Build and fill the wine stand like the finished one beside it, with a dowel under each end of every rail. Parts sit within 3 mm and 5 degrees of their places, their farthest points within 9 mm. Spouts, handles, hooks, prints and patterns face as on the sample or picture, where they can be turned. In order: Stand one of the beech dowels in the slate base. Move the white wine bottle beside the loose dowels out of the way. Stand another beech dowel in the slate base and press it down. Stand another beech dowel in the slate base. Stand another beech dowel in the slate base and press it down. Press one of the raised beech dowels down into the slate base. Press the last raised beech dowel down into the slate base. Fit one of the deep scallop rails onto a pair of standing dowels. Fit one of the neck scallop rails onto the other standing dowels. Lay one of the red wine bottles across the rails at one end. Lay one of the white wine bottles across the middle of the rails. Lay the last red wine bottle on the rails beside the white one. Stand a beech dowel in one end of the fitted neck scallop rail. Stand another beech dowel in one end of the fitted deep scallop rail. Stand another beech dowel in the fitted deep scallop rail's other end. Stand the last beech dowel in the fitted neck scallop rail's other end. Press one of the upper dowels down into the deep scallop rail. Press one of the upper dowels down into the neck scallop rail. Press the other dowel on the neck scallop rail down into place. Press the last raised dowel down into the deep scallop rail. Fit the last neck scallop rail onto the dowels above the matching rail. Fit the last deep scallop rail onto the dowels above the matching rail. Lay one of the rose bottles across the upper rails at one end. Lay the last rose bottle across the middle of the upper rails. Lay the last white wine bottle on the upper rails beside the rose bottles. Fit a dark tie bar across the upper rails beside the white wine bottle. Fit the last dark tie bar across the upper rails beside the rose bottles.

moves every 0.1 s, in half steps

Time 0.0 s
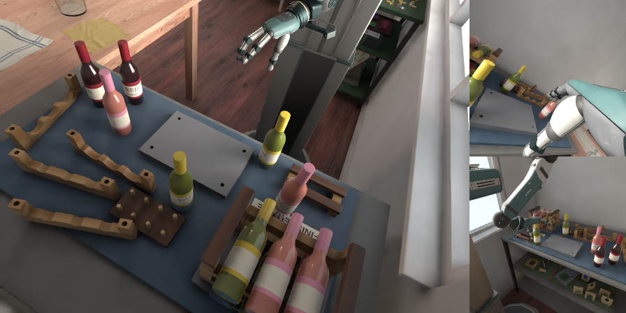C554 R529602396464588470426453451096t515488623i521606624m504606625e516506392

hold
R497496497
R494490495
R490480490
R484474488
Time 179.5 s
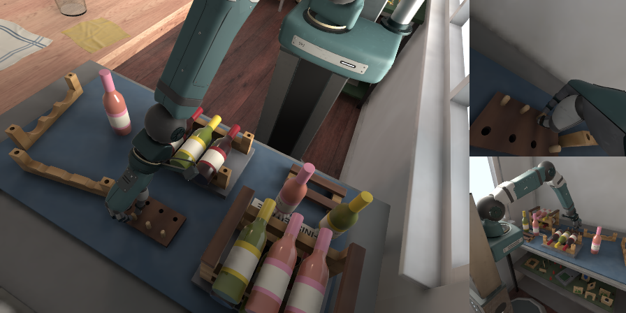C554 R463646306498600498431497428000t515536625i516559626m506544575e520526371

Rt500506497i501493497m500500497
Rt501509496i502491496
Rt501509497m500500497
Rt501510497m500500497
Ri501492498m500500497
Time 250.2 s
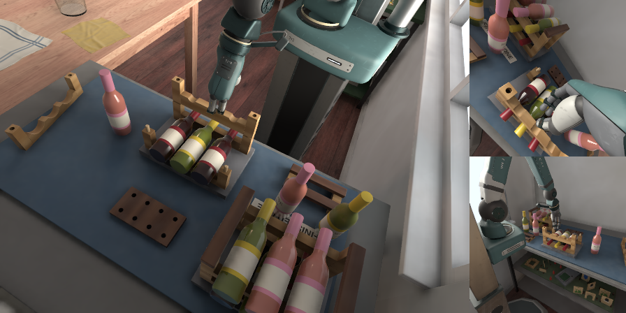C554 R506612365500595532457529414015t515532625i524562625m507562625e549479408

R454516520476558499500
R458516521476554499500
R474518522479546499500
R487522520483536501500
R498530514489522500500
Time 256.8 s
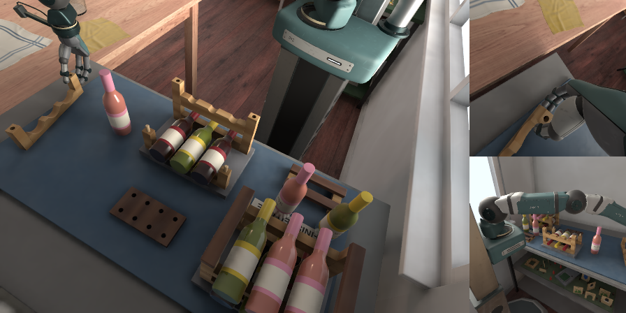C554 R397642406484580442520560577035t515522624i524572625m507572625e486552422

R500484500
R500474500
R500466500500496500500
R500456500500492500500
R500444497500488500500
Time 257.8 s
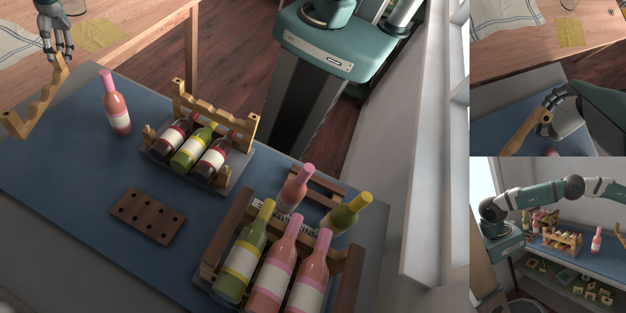C554 R399616396501580440499560580035t515522624i524572625m507572625e489538419

R527452410500462500500
R539456408500460500500
R552456412500460500500
R565456419500460500500
R575458425500462500500
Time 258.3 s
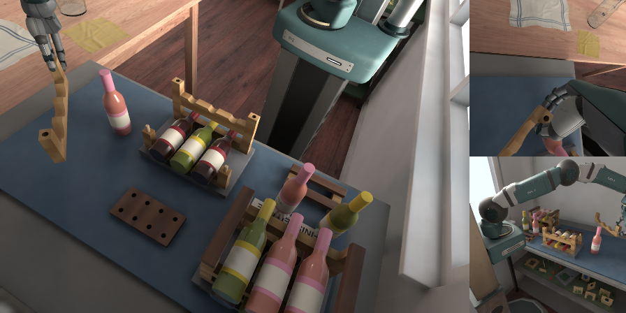C554 R413605373521580444471560575035t515522624i524572625m507572625e495526409

R581460434500462500500
R586460441500462500500
R592460449501462499500
R596460456501464499500
R601462466501466499500
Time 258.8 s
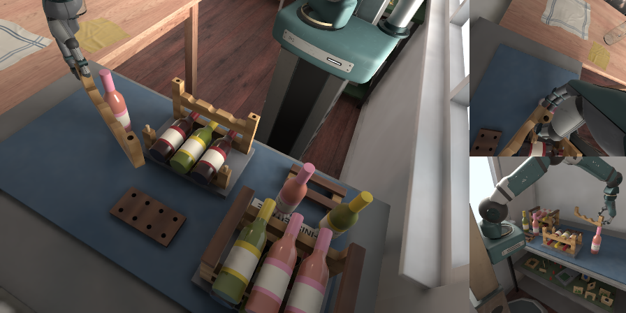C554 R437595360538580453449560561035t515522624i524572625m507572625e509506403

R603468475500468500500
R600480484500468500500
R592498487501468499500
R572524491501470499500
R548544493501472499500
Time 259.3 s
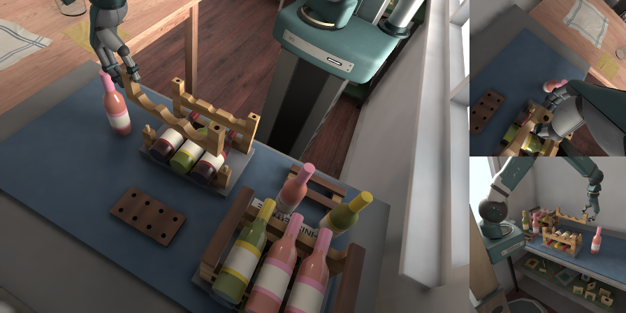C554 R460595357549580466434560545035t515522624i524572625m507572625e523493403

R525554496501478499500
R511554497501484499500
R503546500500490500500
R500536500500492500500
R500524500
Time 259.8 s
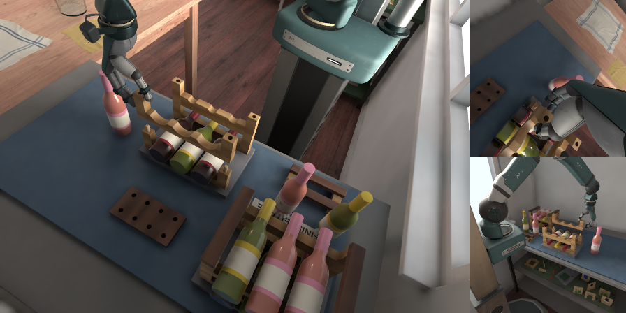C554 R462607356553580472429560537035t515522624i524572625m507572625e520497401

R499516499500498500500
R499512499
R500512500
R500510500
R500510500
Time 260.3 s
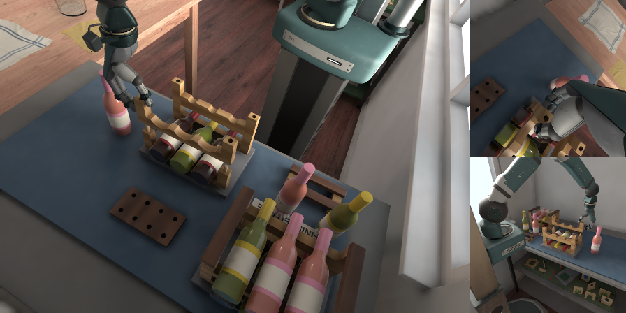C554 R462610356553580472429560537035t515522624i524572625m507572625e518498400

R500508500
R499508501
hold
hold
hold
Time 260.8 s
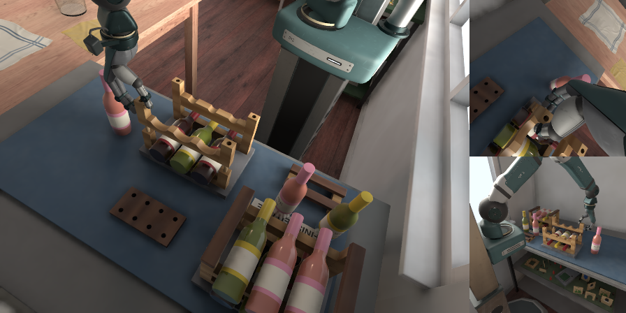C554 R462611356553580472429560537035t515522624i524572625m507572625e518499399

R503502500
R503506500
R501510501
R501510501
R501508501
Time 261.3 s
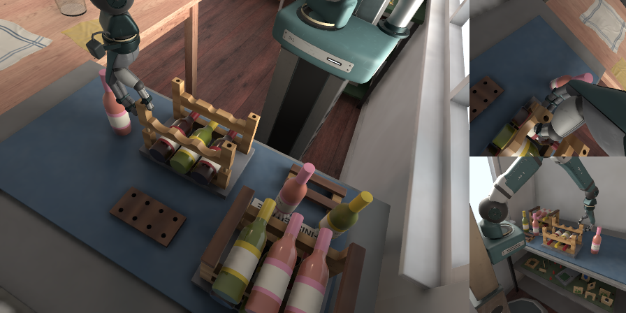C554 R462613356553580472429560537035t515522624i524572625m507572625e517500399

R503506500
R501506501
R500506500
R500506500
R500506500
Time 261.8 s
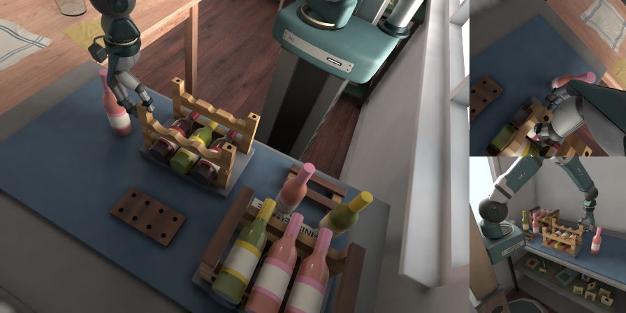C554 R462615356553580472429560537035t515522624i524572625m507572625e517500399

hold
hold
hold
R500500500501498499500
R501500501501496499500
hold
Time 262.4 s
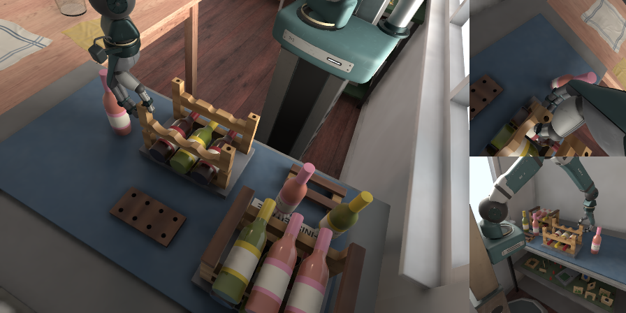C554 R463615357554580473429560536035t515522624i524572625m507572625e517501399

R500502500500498500500
hold
R501504499
hold
hold
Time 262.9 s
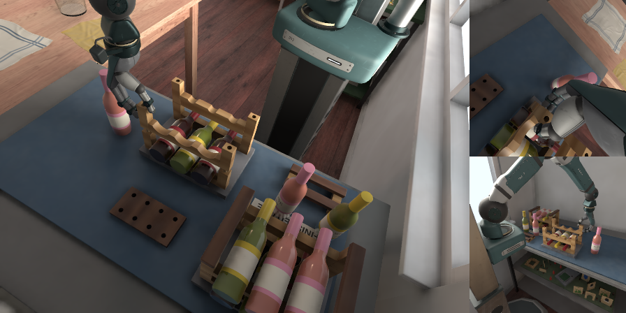C554 R463615357554580474428560535035t515522624i524572625m507572625e516501399

hold
R501502501
hold
R501502501500498500500
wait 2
R501504499
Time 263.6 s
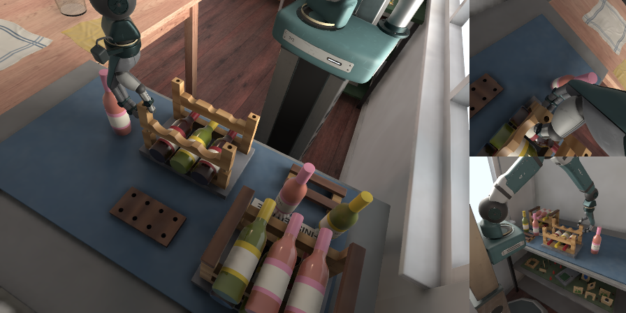C554 R463615357554580474428560534035t515522624i524572625m507571625e517501399

hold
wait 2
R501502501
R503502503
hold
R501504501501498499500
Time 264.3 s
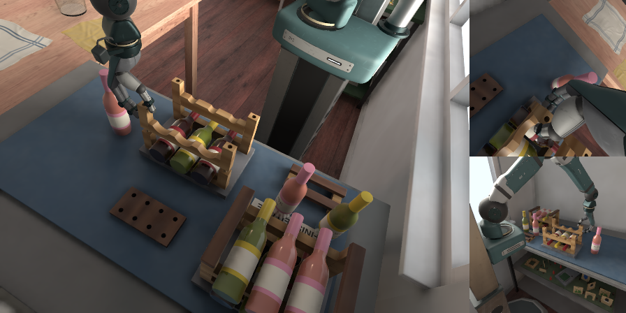C554 R463615357554580474428560534035t515522624i524572625m507572625e517501399

hold
hold
R501504499
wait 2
Rt502504500
R500500500500500500500
hold
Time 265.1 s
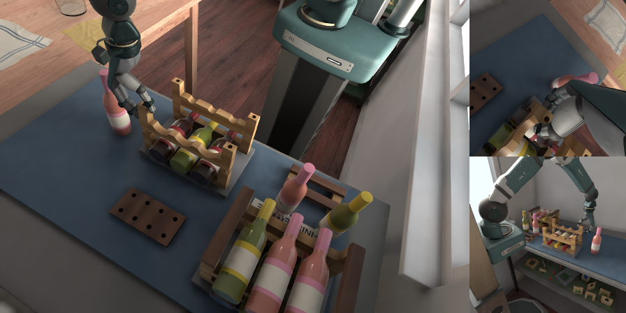C554 R463616357555580475428560534035t516522624i524572625m507571625e516501399

hold
hold
R500500500
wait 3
Rt500503500
Rt500502500i500499500m500499500
R501502499t500499500i500501500m500501500
Rt500498500i500503500m500503500
R503502500t500497500i500504500m500504500
R501502501
hold
hold
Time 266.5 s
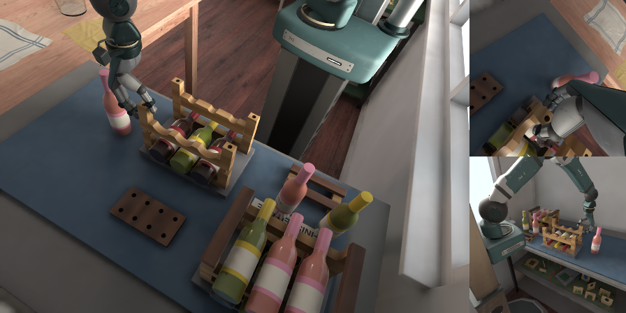C554 R463616357555580475428560534042t516518625i524576626m507575625e516501399

hold
hold
R500498500
hold
Rt500499500
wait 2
R500498500
R500486500
R500468500
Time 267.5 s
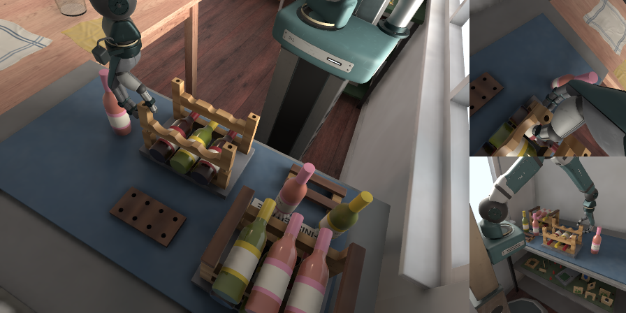C554 R463615357555580475428560534043t515518625i524576626m507576625e517500399

R500446500
R504434498499494501500t500501500i500499500
R519440488495476511500t500505500i499497500m500498500
R539458476491456519500t500504500i500496500m500497500
R560478466488442524500t500504500i500498500m500498500
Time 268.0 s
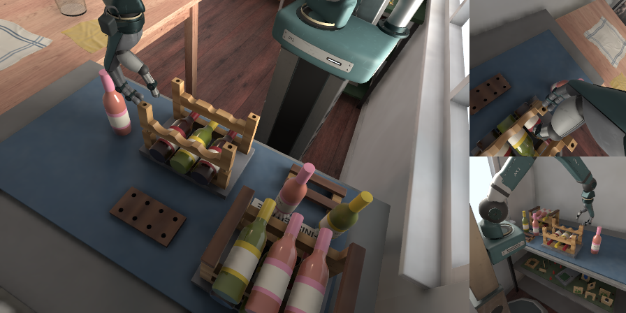C554 R467602355553583480419556520038t516521625i524574626m507574625e525492402

R571494460490438526500t500508498i500496499m499496499
R576504457491438527500t499500500i500499500m500499500
R578506455491440527500
R578506455492440526500
R579506456494440527500t500498500
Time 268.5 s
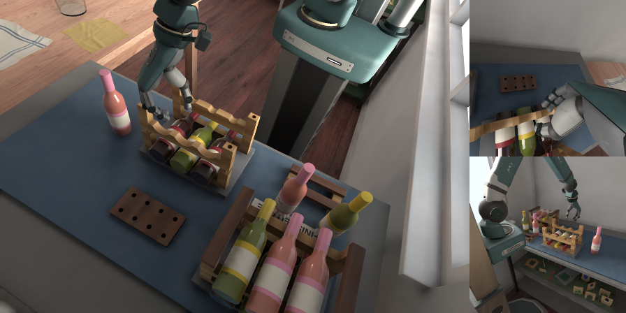C554 R485602345537593498412535468035t515522625i524572626m507572625e539484402

R581508455492440529500
R581508455491440530500
R582508456493440531500
R581508458494442530500
R575510461494448527500
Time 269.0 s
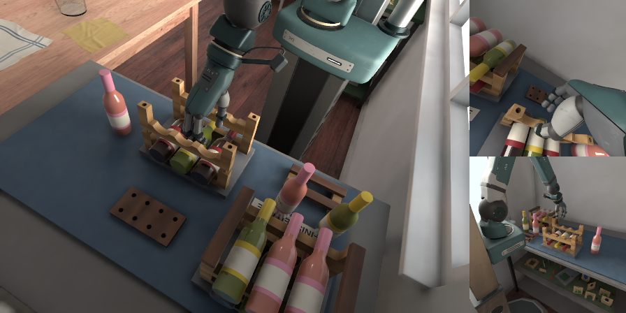C554 R503604335509599506435510424036t515521624i524572626m507572625e548481401

R565514465494456524500
R546530477495470517500
R525546488497486509500
R508546494499496501500
R504536496
